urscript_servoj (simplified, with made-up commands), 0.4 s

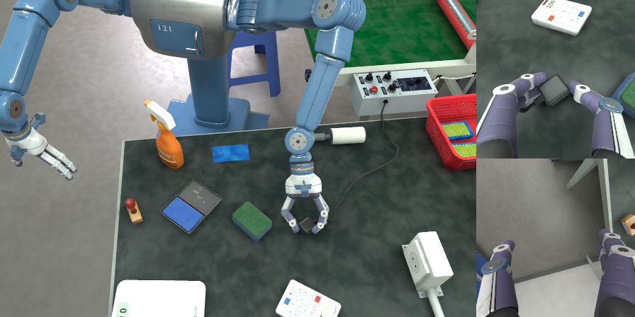R joints 132 0 62 0 -69 -90, 659 -225 893, 0 0 -100, 0 100 0, 126, tips 0 -75 146, 12 74 147, -12 74 147. L joints 142 45 105 38 25 8, 632 473 787, 67 24 -71, 17 -97 -17, 36, tips 0 27 144, 12 -22 146, -12 -32 146. Torso joints 565. Camera 1135 399 1776, -56 -12 -82, -21 98 0
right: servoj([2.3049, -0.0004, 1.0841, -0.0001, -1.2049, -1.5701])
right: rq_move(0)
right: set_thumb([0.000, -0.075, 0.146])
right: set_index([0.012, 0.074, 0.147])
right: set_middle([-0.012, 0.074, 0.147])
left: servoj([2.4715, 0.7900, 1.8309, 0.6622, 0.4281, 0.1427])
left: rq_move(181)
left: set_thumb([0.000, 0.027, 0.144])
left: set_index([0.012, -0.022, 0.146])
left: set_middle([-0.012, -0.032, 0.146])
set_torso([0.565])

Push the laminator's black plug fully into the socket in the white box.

left: rq_move(212)
left: set_thumb([0.000, 0.009, 0.139])
left: set_index([0.012, -0.007, 0.142])
left: set_middle([-0.012, -0.017, 0.143])
